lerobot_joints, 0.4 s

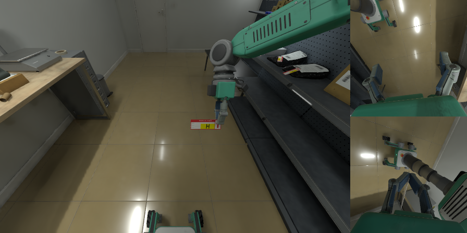R joints 128 14 38 95 -24 -78 -51, 413 -160 144, -53 0 -85, -85 0 53, 1. L joints 165 -18 -42 112 25 -70 -49, 363 433 333, 0 0 -100, 0 100 0, 116. Torso joints 333. Base. Head 0 45. Camera 124 -1 458, 70 0 -71, 0 -100 0
{"right_j1.pos": 128.3, "right_j2.pos": 14.1, "right_j3.pos": 37.8, "right_j4.pos": 94.8, "right_j5.pos": -23.6, "right_j6.pos": -78.2, "right_j7.pos": -51.4, "right_grip.pos": 1, "left_j1.pos": 165.1, "left_j2.pos": -17.6, "left_j3.pos": -42.0, "left_j4.pos": 112.0, "left_j5.pos": 24.7, "left_j6.pos": -70.0, "left_j7.pos": -48.6, "left_grip.pos": 100, "t1.pos": 332.6, "forward.pos": 0.0, "left.pos": 0.0, "turn_left.pos": 0.0, "pan.pos": -0.1, "tilt.pos": 45.0}

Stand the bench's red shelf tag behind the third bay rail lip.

{"right_j1.pos": 128.5, "right_j2.pos": 15.2, "right_j3.pos": 37.3, "right_j4.pos": 95.5, "right_j5.pos": -24.1, "right_j6.pos": -77.9, "right_j7.pos": -52.0, "right_grip.pos": 0, "left_j1.pos": 165.7, "left_j2.pos": -19.0, "left_j3.pos": -41.4, "left_j4.pos": 112.5, "left_j5.pos": 25.0, "left_j6.pos": -70.5, "left_j7.pos": -48.0, "left_grip.pos": 100, "t1.pos": 332.6, "forward.pos": 3.4, "left.pos": -35.2, "turn_left.pos": -6.8, "pan.pos": -0.1, "tilt.pos": 45.0}
